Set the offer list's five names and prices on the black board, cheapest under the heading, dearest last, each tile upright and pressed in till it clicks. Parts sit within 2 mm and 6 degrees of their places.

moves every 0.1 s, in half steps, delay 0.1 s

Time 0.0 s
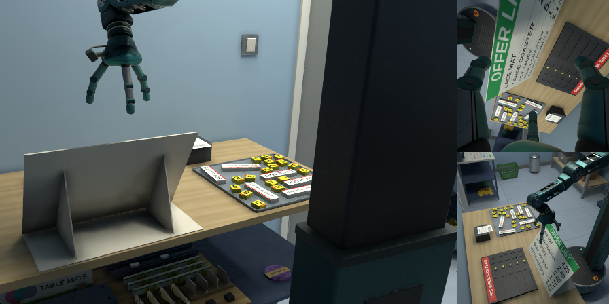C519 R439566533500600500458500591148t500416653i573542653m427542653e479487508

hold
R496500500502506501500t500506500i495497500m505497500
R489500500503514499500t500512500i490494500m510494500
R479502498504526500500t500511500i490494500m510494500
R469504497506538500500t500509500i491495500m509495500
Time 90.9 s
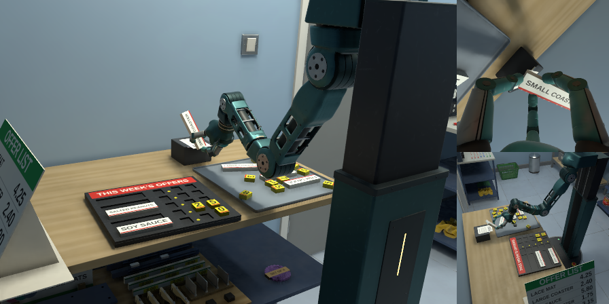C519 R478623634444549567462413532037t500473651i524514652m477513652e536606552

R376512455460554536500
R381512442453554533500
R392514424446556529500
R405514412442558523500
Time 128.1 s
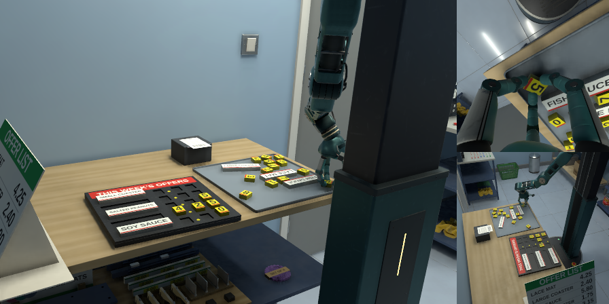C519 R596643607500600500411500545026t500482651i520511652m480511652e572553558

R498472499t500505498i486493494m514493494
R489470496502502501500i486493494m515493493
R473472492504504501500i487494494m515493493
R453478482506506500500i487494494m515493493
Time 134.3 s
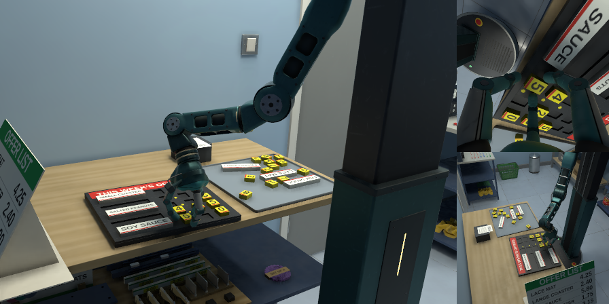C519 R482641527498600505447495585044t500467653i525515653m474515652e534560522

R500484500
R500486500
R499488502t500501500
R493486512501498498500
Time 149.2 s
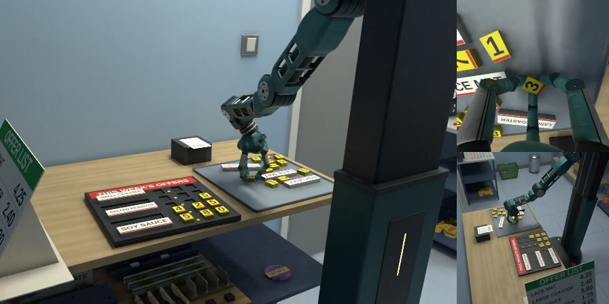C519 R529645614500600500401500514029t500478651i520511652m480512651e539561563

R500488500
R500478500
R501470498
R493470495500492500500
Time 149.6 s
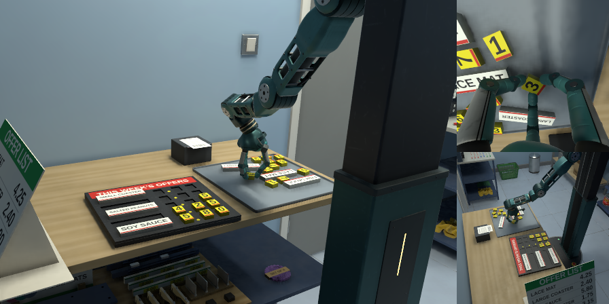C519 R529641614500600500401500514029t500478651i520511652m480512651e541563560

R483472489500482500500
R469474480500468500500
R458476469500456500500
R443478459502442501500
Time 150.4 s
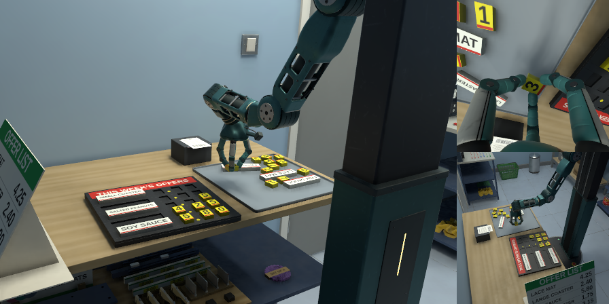C519 R508631599500600500416500446029t500478651i520511652m480512651e539572540

R419496420500420500500
R424500413500420500500
R427504410497420501500
R429508411495420502500
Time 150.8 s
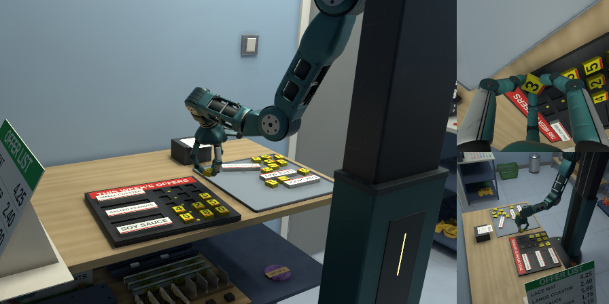C519 R491630581501600500462501407029t500478651i520511652m480512651e540576528

R431510411493422502500
R438514416495428502500
R444516423499434502500
R454516435501446503500
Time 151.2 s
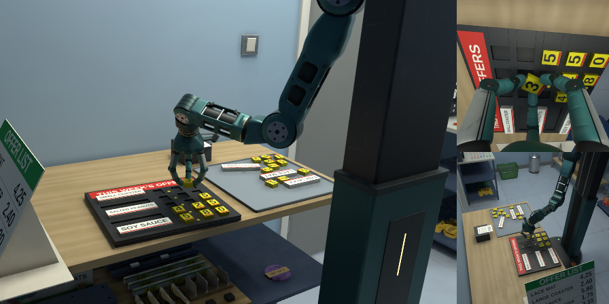C519 R476633563501600498518498402029t500478651i520511652m480512651e540577522

R466514448501458503500
R478514464501470503500
R485514477501480503500
R494516489
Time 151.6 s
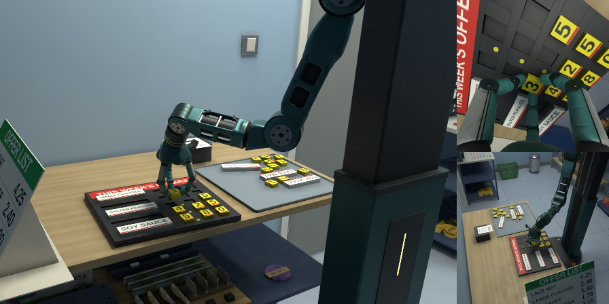C519 R469636553501600500546500411029t500478651i520511652m480512651e541577520

R499516497
R500514500
R500510500
hold
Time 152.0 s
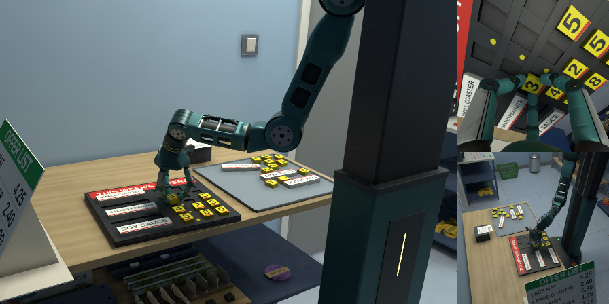C519 R469639552500600500548500412029t500478651i520511652m480512651e541577520

hold
R499500502
hold
R500500500
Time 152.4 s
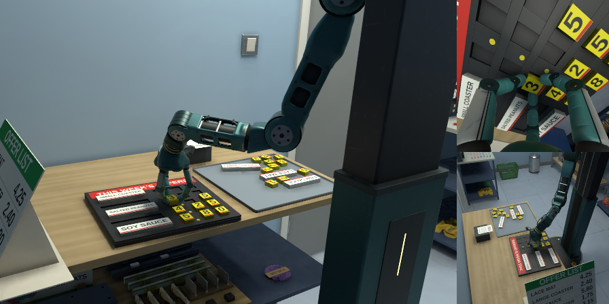C519 R468640552500600500548500412029t500478651i520511652m480512651e541577520

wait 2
R501506498501500498500
R501510496503502499500
R501508498503502499500
R500506500
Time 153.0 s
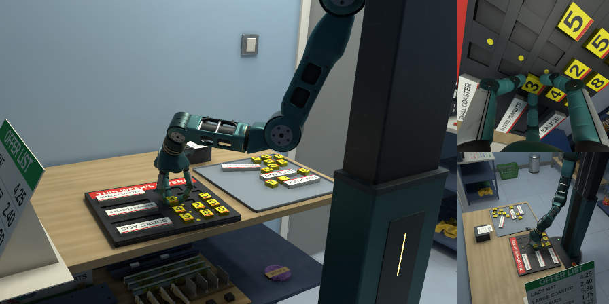C519 R469641551501600501547501412029t500478651i520511652m480512651e540577519

R500506500
R500506500
hold
hold
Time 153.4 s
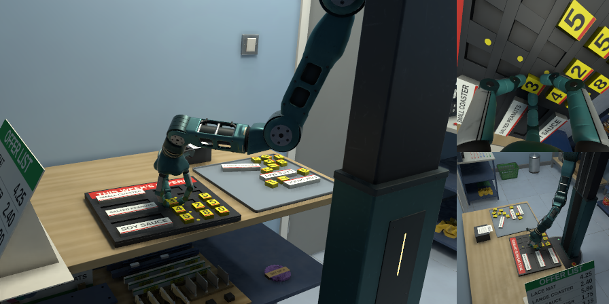C519 R469642551501600501547501412029t500478651i520511652m480511651e540577519

R500502500t500506498i490495496m509495496
Rt500502499i497498499m503498499
R500504500t500499500i501500500m499500500
Rt500499500i501501500m499501500
Rt500498500i502501500m498501500
R502502501t500497500i502501500m498501500
R502496501t500497500i502501500m497502500
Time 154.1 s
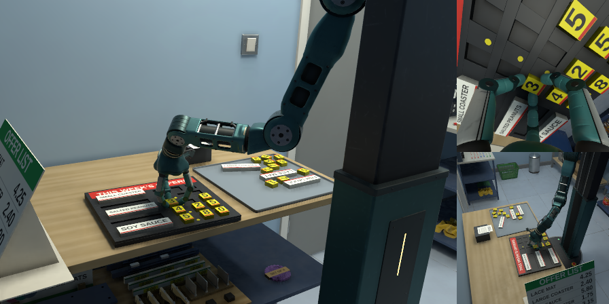C519 R469642551501600501547501412032t500476651i521512651m479512651e540577519

R500488500i502501500
R500482500t500498500i502501500
R500482500i502501501m499501501
R500484500t500498501
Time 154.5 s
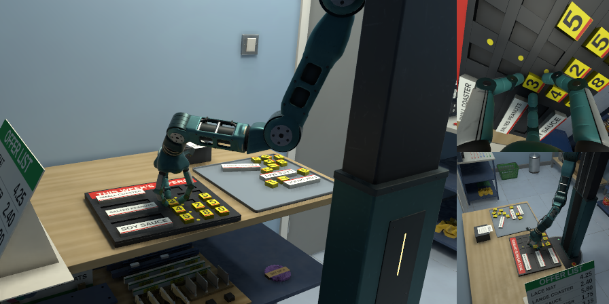C519 R469639551501600501547501412038t500473652i524514652m476514651e540577519

R502486501
R509488510500502500500
R521488523498506499500
R539486538498510499500
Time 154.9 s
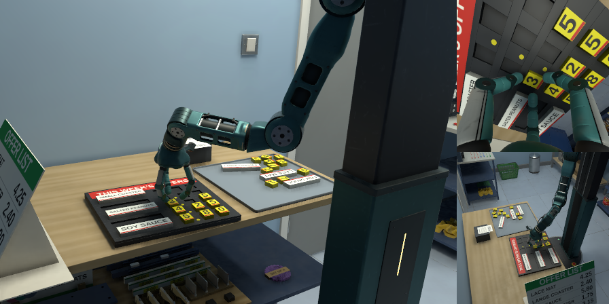C519 R470637553501600501546501411041t500471652i525514652m475514652e542578520

R557486552500512500500
R575486567500514500500
R588486579500518500500
R596488586500520500500
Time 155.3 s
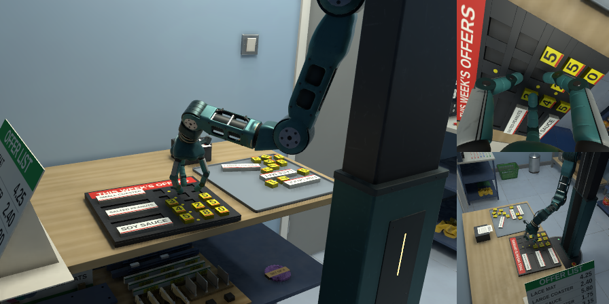C519 R484633565501600500537500407041t500471652i525514652m475514652e551579521

R600490590500522500500
R604492591502522501500
R607492590502522501500m499500500
R608494588501522498500
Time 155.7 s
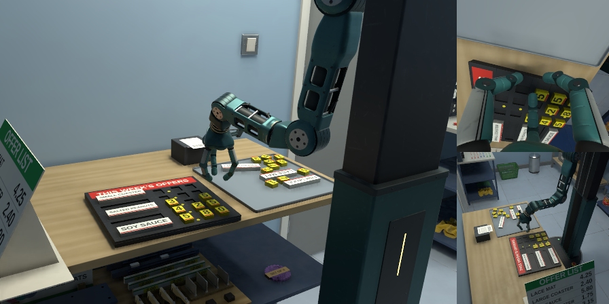C519 R506631584500600500521500402041t500471652i525514653m475514652e558580521

R608498586501522498500
R608502586501522498500
R608504586501520498500
R609504585503520499500
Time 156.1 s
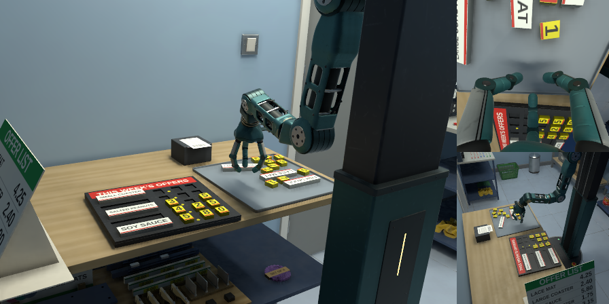C519 R530631603500600499505499400041t500471653i525514653m475515652e559580527

R612506583503520499500
R612508582501520498500
R611510579501520498500
R603512572501518498500
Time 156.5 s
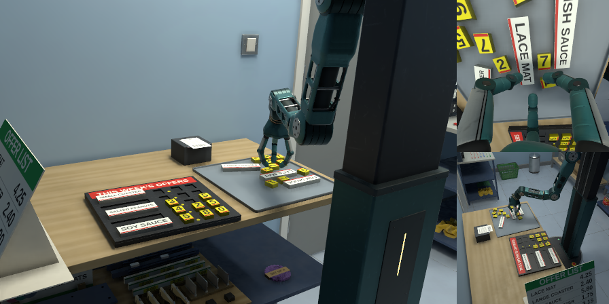C519 R555633620500600499490499401041t500471653i525514653m475515652e563577539

R592514563503514499500
R577514551503512499500
R562514539501510498500
R543512527501506498500
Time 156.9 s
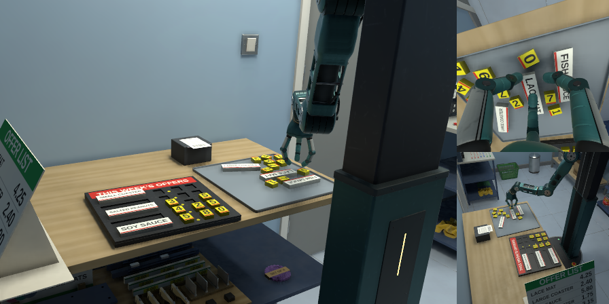C519 R574636632500600500479500402041t500471653i525514653m475515652e568572551

R528512517503504499500
R512514509
R502514501
R498512499500500500500
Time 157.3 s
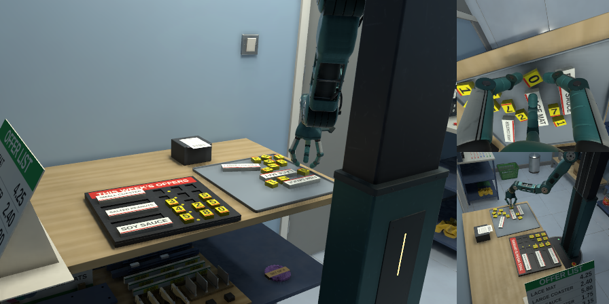C519 R580639636500600500477500403041t500471653i525514653m475515652e569571553

R498508499
R500504500
hold
R500500500
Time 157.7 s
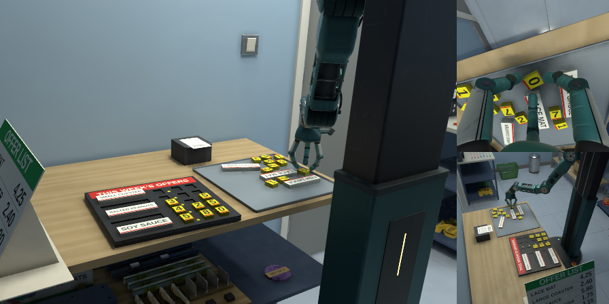C519 R579640636500600500477500403041t500471653i525514653m475515652e569571553

hold
hold
R497510501
R497522501
R498522499
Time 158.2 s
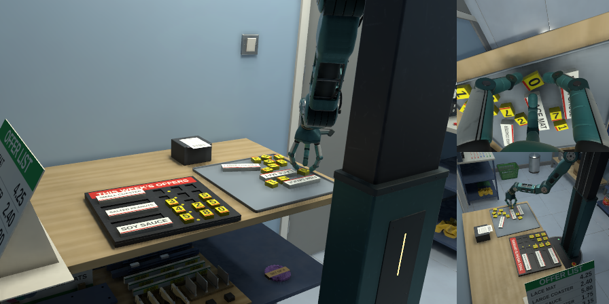C519 R579643636500600500477500403041t500471653i525514653m475515652e569571554

R500514500
R500508500
Rm500500501
hold
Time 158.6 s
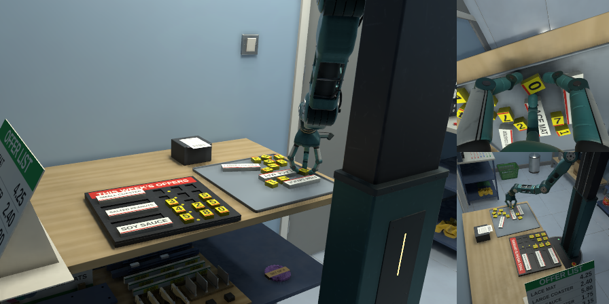C519 R579645636500600500477500403041t500471653i525514653m475515652e569570555

hold
Rt500506500i495497500m504498500
Rt500511500i491495500m509495500
Rt500503499i496498499m505497499
Rt500505497i492495496m509495496
